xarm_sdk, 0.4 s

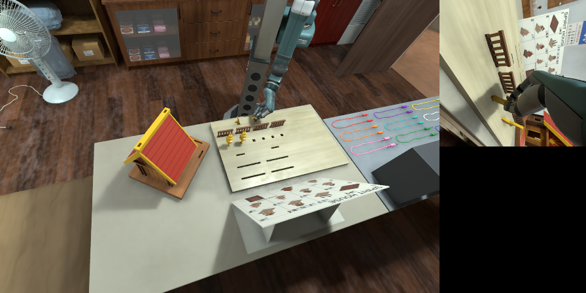R -83 -525 864, -55 -26 -79, 43 -90 0, 0, tips 15 39 124, 17 55 126, 6 44 71. Base. Camera -199 -1216 1588, -3 55 -84, 98 18 8
arm.set_servo_cartesian([-82.6, -524.6, 864.3, 179.9, 37.6, 25.5])
arm.set_gripper_position(0)
arm.move_thumb(15.2, 38.8, 124.4)
arm.move_index(16.5, 55.2, 125.8)
arm.move_middle(6.4, 43.7, 71.0)
base.move(0.0, 0.0, 0.0)

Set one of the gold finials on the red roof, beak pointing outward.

arm.set_servo_cartesian([-52.7, -537.7, 923.7, 180.3, 37.7, 29.3])
arm.move_thumb(16.1, 48.3, 121.8)
arm.move_index(18.2, 46.4, 122.9)
arm.move_middle(6.4, 43.7, 66.4)
